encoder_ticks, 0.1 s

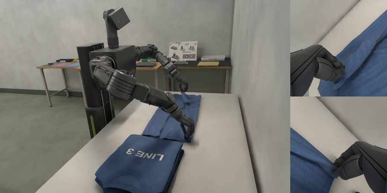R joints 91 48 -123 114 -148 55 -86, 509 -184 42, 1 0 -100, 100 1 1, 1, tips 13 30 105, 17 42 106, 4 44 106, -11 38 102, -23 40 91. L joints 54 88 -80 134 35 -52 67, 405 316 87, 0 0 -100, -100 -1 0, 0, tips 12 -34 105, 18 -42 106, 3 -39 106, -11 -38 102, -23 -40 92. Torso joints 701. Base. Camera 646 -1082 583, -34 88 -34, 94 34 -8
3083,2591,648,3342,364,2669,1067,1,13,30,105,17,42,106,4,44,106,-11,38,102,-23,40,91,2666,3048,1133,3572,2444,1452,2805,0,12,-34,105,18,-42,106,3,-39,106,-11,-38,102,-23,-40,92,701,0,0,2048

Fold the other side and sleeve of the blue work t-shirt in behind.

3073,2592,647,3343,351,2670,1075,0,17,66,85,16,22,95,4,32,100,-11,39,102,-23,40,91,2626,3046,1104,3571,2363,1478,2857,0,17,-67,85,15,-21,95,5,-29,100,-11,-39,102,-23,-40,92,701,0,0,2048
